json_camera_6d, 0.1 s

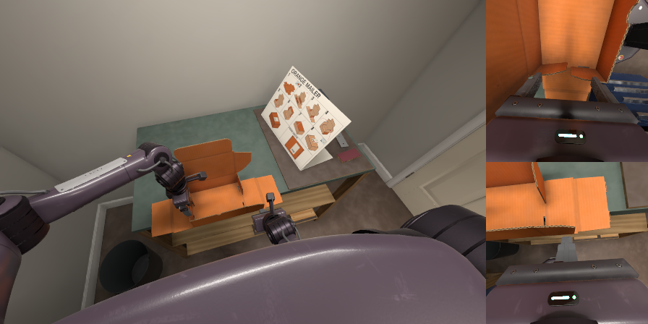R 76 197 742, -15 0 99, 97 -22 14, 0. L -217 150 736, 0 55 84, 26 81 -53, 98. Base. Head -16 56. Camera 782, 0 -56 -83
{"right": {"position": [0.076, 0.197, 0.742], "rotation": [-0.216, -0.976, -0.028, 0.965, -0.218, 0.145], "gripper": 0.000}, "left": {"position": [-0.217, 0.150, 0.736], "rotation": [0.966, -0.216, 0.143, 0.260, 0.809, -0.528], "gripper": 0.098}, "base": [0.000, 0.000, 0.000], "head": [-0.278, 0.978]}

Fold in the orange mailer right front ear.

{"right": {"position": [0.070, 0.185, 0.757], "rotation": [-0.219, -0.976, -0.006, 0.965, -0.218, 0.147], "gripper": 0.000}, "left": {"position": [-0.217, 0.158, 0.742], "rotation": [0.965, -0.218, 0.146, 0.262, 0.799, -0.541], "gripper": 0.098}, "base": [0.000, 0.000, 0.000], "head": [-0.278, 0.978]}
